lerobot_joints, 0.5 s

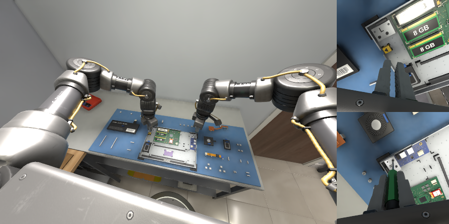R joints 97 4 -118 85 -63 9 96, 535 -61 127, 0 0 -100, -97 24 0, 16. L joints 91 27 -114 101 -71 0 -55, 481 228 98, -8 7 -99, -62 -79 0, 9. Torso joints 798. Base. Head 14 48. Camera 127 19 692, 65 16 -74, 24 -97 0
{"right_j1.pos": 96.5, "right_j2.pos": 3.7, "right_j3.pos": -118.2, "right_j4.pos": 85.3, "right_j5.pos": -62.7, "right_j6.pos": 8.6, "right_j7.pos": 95.8, "right_grip.pos": 14, "left_j1.pos": 90.9, "left_j2.pos": 26.9, "left_j3.pos": -114.1, "left_j4.pos": 101.3, "left_j5.pos": -71.5, "left_j6.pos": -0.3, "left_j7.pos": -54.6, "left_grip.pos": 8, "t1.pos": 798.0, "forward.pos": 0.0, "left.pos": 0.0, "turn_left.pos": 0.0, "pan.pos": 13.9, "tilt.pos": 47.9}

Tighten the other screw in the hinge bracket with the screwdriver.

{"right_j1.pos": 101.7, "right_j2.pos": 0.2, "right_j3.pos": -127.3, "right_j4.pos": 86.7, "right_j5.pos": -53.4, "right_j6.pos": 13.8, "right_j7.pos": 37.8, "right_grip.pos": 0, "left_j1.pos": 91.1, "left_j2.pos": 27.0, "left_j3.pos": -114.0, "left_j4.pos": 101.5, "left_j5.pos": -71.6, "left_j6.pos": -0.2, "left_j7.pos": -54.5, "left_grip.pos": 9, "t1.pos": 796.6, "forward.pos": 0.0, "left.pos": 0.0, "turn_left.pos": 0.0, "pan.pos": 13.8, "tilt.pos": 47.9}
